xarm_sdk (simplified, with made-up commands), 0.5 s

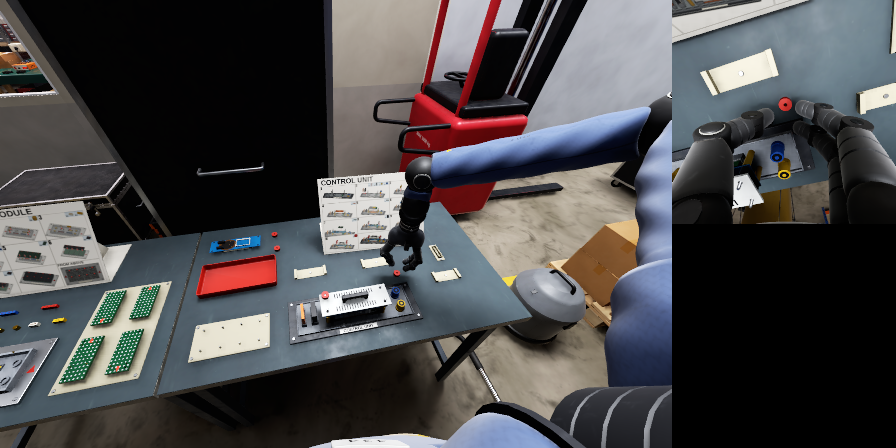R 627 -350 75, 0 0 -100, -35 -94 0, 26, tips 0 -25 177, 15 24 178, -15 24 178. Base. Head -12 43. Camera 138 -24 776, 71 -14 -68, -20 -98 0
arm.set_servo_cartesian([626.9, -350.2, 74.9, 179.8, -0.1, -20.7])
arm.set_gripper_position(146)
arm.move_thumb(0.0, -24.9, 176.6)
arm.move_index(15.2, 24.0, 177.8)
arm.move_middle(-15.2, 23.7, 178.0)
base.move(0.0, 0.0, 0.0)
head.move(-11.5, 42.9)

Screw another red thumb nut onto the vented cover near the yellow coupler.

arm.set_servo_cartesian([628.4, -349.5, 43.0, 179.9, -0.1, -20.7])
arm.set_gripper_position(147)
arm.move_thumb(0.0, -25.2, 176.7)
arm.move_index(15.2, 24.9, 177.9)
arm.move_middle(-15.2, 24.6, 178.0)
head.move(-11.7, 43.0)
